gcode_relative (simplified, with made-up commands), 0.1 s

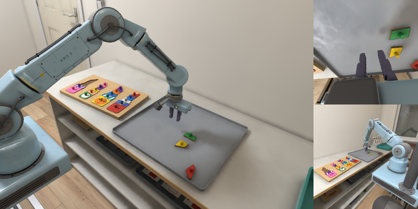R 618 -213 82, -1 0 -100, 8 -100 0, 26. Base. Camera -6 -645 637, 64 54 -55, 66 -75 4

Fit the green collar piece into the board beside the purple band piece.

G91 G1 X2.9 Y-22.9 Z-4.6 A-0.1 B0.1 C-0.6 S26.3
